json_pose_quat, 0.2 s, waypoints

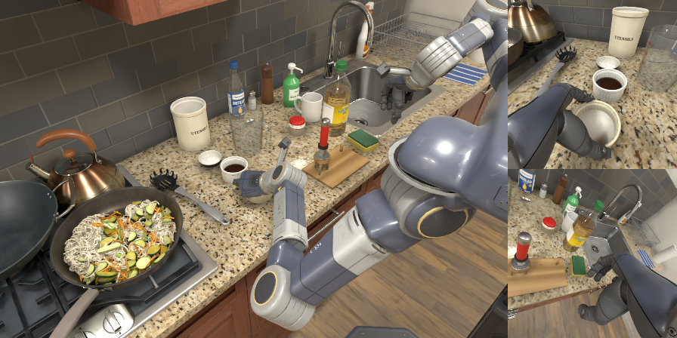R 360 -190 249, 5 -1 -100, 77 -64 4, 49, tips 15 14 124, 24 79 125, 6 79 125, -10 41 66, -22 39 59. L 569 121 40, 34 -48 -81, -81 -58 0, 83, tips 15 3 125, 24 -97 127, 6 -94 125, -10 -40 59, -21 -40 53. Base. Camera -38 622 759, 60 -48 -64, -66 -75 -4
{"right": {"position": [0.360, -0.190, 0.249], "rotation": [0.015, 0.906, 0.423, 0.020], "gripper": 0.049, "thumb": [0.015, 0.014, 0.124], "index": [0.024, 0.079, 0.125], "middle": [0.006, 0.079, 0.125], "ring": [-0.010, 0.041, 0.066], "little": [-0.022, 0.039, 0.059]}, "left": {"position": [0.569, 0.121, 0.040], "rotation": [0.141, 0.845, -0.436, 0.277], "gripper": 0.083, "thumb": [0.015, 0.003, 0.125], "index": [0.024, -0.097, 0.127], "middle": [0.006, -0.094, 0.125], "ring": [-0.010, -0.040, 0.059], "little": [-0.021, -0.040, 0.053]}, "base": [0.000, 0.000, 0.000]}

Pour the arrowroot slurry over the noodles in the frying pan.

{"right": {"rotation": [0.015, 0.906, 0.423, 0.019], "thumb": [0.014, 0.015, 0.124], "index": [0.024, 0.080, 0.125], "little": [-0.021, 0.039, 0.059]}, "left": {"rotation": [0.142, 0.845, -0.436, 0.276], "gripper": 0.069, "thumb": [0.016, -0.028, 0.125], "index": [0.022, -0.088, 0.128], "middle": [0.006, -0.079, 0.124], "ring": [-0.010, -0.041, 0.057], "little": [-0.021, -0.040, 0.052]}}
